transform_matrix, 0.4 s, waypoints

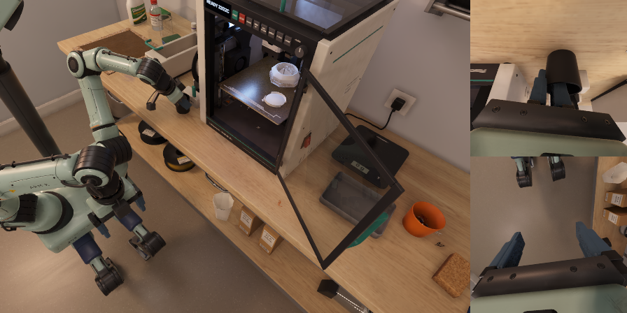R 296 26 884, 0 0 -100, 0 100 0, 94. L 32 462 854, 5 53 -85, -98 19 7, 13. Camera 700 -49 1558, -39 50 -77, 73 68 7
right matrix: -1.000 0.001 0.000 0.296 0.001 1.000 0.000 0.026 0.000 0.000 -1.000 0.884; gripper: 0.094
left matrix: -0.199 -0.979 0.047 0.032 -0.825 0.193 0.531 0.462 -0.529 0.067 -0.846 0.854; gripper: 0.013

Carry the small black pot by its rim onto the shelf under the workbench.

left matrix: -0.534 -0.800 0.272 0.134 -0.655 0.595 0.465 0.359 -0.534 0.070 -0.843 0.907; gripper: 0.009
